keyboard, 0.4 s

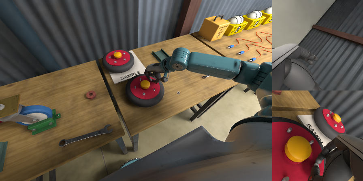R 86 479 418, 0 100 -1, -70 1 71, 2, tips 18 34 106, 18 57 108, 6 45 63. L -552 -96 72, -34 -2 94, 90 26 34, 96, tips 15 12 123, 21 -106 124, 4 -106 125. Base. Head -25 54. Camera 535, 0 81 59, 100 0 0

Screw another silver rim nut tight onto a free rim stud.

R> d2 r2 s1 i1 e22 z3 thumb 0 -4 0 index 0 3 0
